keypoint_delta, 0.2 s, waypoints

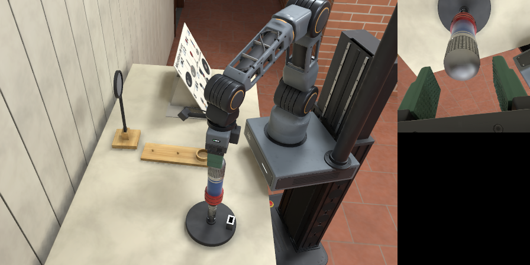R 72 607 602, -1 100 -1, 25 2 97, 63. Base. Camera 1753, 2 66 75, 100 -4 0

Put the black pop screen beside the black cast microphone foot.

R499480530504501513500499487 B500500500
